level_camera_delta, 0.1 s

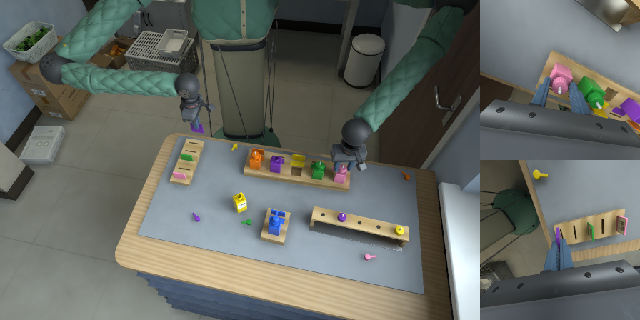R -226 1002 865, 0 100 0, -23 0 -97, 4. L 324 1046 670, 0 100 0, -100 0 0, 37. Base. Camera 1159, -4 82 57, 100 5 0

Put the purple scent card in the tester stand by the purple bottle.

R548485487500499500496 L500501500500446500500 B500500500
